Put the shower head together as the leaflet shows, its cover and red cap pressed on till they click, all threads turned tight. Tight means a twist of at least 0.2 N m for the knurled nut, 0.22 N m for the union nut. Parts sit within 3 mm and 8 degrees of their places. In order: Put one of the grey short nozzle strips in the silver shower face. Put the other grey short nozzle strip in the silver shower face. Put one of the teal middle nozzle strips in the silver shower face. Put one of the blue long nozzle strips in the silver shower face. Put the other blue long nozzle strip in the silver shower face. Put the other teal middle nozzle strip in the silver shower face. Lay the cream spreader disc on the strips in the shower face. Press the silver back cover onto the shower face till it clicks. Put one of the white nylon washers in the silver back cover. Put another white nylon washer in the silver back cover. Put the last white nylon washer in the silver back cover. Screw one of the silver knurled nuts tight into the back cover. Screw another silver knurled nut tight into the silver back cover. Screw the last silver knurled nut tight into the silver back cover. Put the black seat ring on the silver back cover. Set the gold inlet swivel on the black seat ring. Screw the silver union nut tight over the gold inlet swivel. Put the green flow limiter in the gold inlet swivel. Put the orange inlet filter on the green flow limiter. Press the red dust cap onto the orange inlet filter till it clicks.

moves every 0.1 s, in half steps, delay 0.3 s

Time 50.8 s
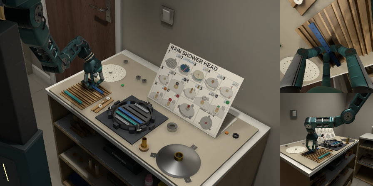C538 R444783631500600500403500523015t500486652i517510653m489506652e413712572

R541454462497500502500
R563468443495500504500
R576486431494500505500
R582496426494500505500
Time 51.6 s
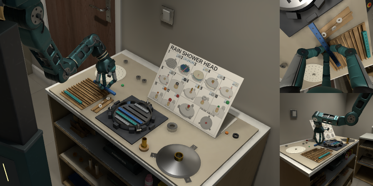C538 R466772611495600495403496523015t500486652i517510653m489506652e419716561

R581496427494500505500
R582498426492500503500
R580500430492500503500
R571508437494500502500
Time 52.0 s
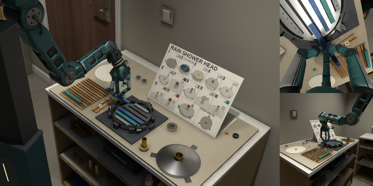C538 R483771595491599490403493524015t500486652i517510653m489506652e426716557

R559520449496500501500
R533532470
R510534490
R500522500500500500500
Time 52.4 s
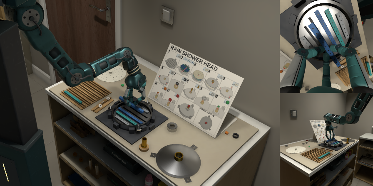C538 R499774581488598486403492525015t500486652i517510653m489506652e435713555

hold
hold
hold
R498504501498502501500
